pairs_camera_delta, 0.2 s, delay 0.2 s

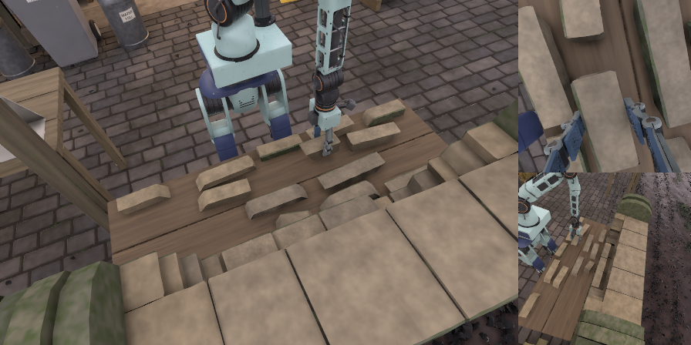R 221 -102 1075, 11 57 82, 37 74 -56, 59. Base. Camera 919, -10 -57 -81

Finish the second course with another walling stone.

position x=+9 y=-16 z=-84 rotation rx=-0.2 ry=+0.1 rz=+0.0 grip=-14 | base forward=+0 left=+0 turn_left=+0.0
